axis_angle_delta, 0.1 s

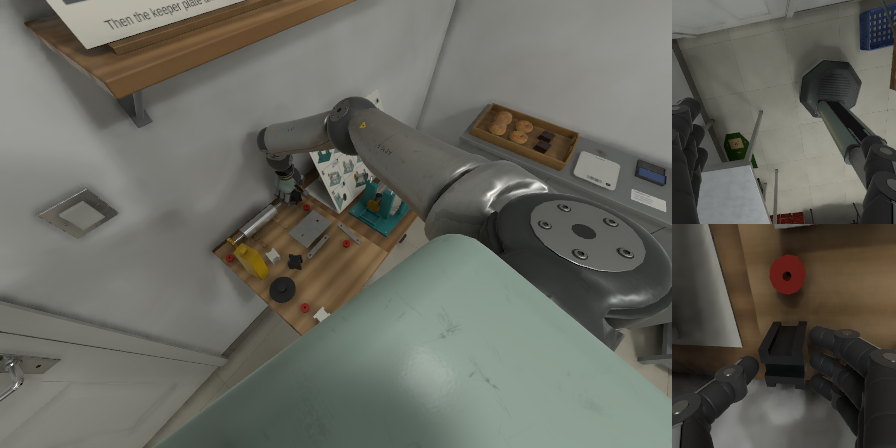R 703 -270 53, 19 -16 -97, -24 95 -21, 42, tips 0 -30 145, 23 29 146, 0 29 147, -23 29 146. L 294 469 577, 0 -2 -100, 0 -100 2, 126, tips 0 76 145, 23 -74 147, 0 -74 147, -23 -74 147. Base. Head -36 56. Camera 112 -41 762, 45 -33 -83, -59 -81 0

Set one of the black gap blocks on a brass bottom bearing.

right position: 0.0 0.1 -0.4; gripper: 4.2; thumb: 0.0 -0.1 0.0; index: 0.0 0.0 0.0; middle: 0.0 0.0 0.0; ring: 0.0 0.1 0.0
left position: 0.0 0.1 0.0; rotation: 0.30 -0.95 0.01 0.1
base: 0.0 0.0 0.0
head: 0.2 0.0
